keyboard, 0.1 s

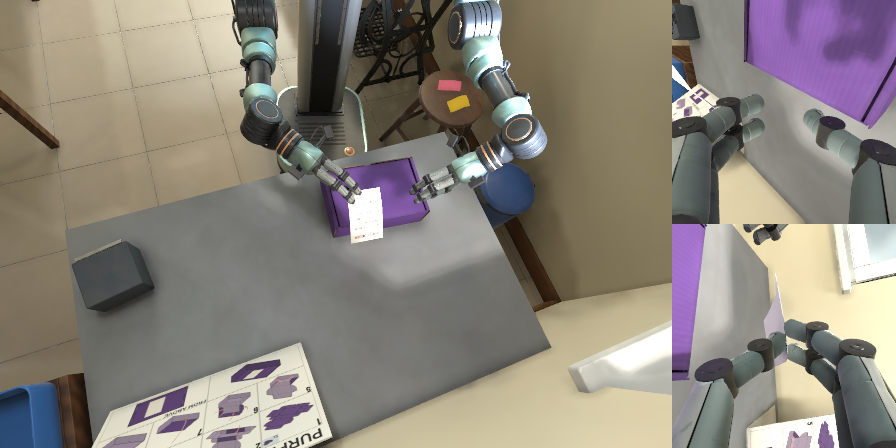R 105 681 306, 81 23 -54, 7 -95 -30, 0, tips 0 -6 145, 12 8 146, -12 8 146. L 280 732 333, -66 71 -26, 66 70 26, 33, tips 0 25 145, 12 -25 147, -12 -24 147. Base. Camera 895, 10 94 33, 99 -11 0

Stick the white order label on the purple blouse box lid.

B -8 11 -0.1
